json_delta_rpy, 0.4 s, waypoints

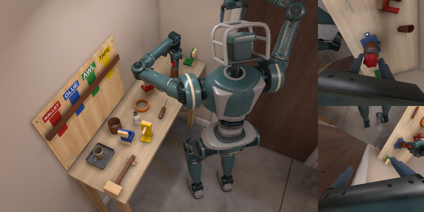R 395 -133 504, 0 0 -100, 0 100 0, 110. L 469 173 174, 0 -1 -100, 96 28 0, 45. Base. Camera -795 513 1421, 60 -10 -79, -23 -97 -4

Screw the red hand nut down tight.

{"right": {"position": {"x": -0.2, "y": -0.1, "z": -0.7}}, "left": {"position": {"x": 0.4, "y": -0.4, "z": -0.2}, "rotation": {"roll": 0.2, "pitch": -0.7, "yaw": -48.9}, "grip": 0.26}, "base": {"forward": -0.3, "left": -0.1, "turn_left": 0.0}}
